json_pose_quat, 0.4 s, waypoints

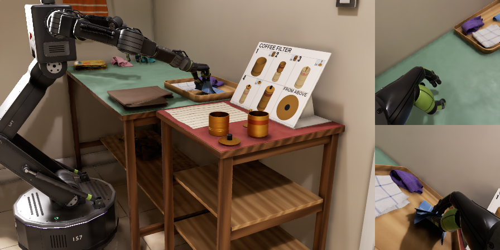R 661 -285 844, 40 8 -91, 90 15 41, 0, tips 16 40 124, 25 54 125, 6 55 125, -10 43 56, -22 42 51. L 485 222 900, -13 -17 -98, -99 -1 13, 39, tips 15 -20 124, 24 -73 126, 6 -74 125, -10 -40 66, -21 -39 59. Base. Camera -235 -1905 1243, 42 85 -31, 89 -45 -1
{"right": {"position": [0.661, -0.285, 0.844], "rotation": [0.129, 0.632, 0.746, 0.163], "gripper": 0.000, "thumb": [0.016, 0.040, 0.124], "index": [0.025, 0.054, 0.125], "middle": [0.006, 0.055, 0.125], "ring": [-0.010, 0.043, 0.056], "little": [-0.022, 0.042, 0.051]}, "left": {"position": [0.485, 0.222, 0.900], "rotation": [0.107, 0.710, -0.696, 0.014], "gripper": 0.039, "thumb": [0.015, -0.020, 0.124], "index": [0.024, -0.073, 0.126], "middle": [0.006, -0.074, 0.125], "ring": [-0.010, -0.040, 0.066], "little": [-0.021, -0.039, 0.059]}, "base": [0.000, 0.000, 0.000]}

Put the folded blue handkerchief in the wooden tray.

{"right": {"position": [0.648, -0.277, 0.829], "thumb": [0.018, 0.062, 0.113], "index": [0.021, 0.042, 0.120], "middle": [0.006, 0.045, 0.119], "little": [-0.021, 0.041, 0.051]}, "left": {"index": [0.024, -0.074, 0.126], "middle": [0.006, -0.074, 0.126]}}
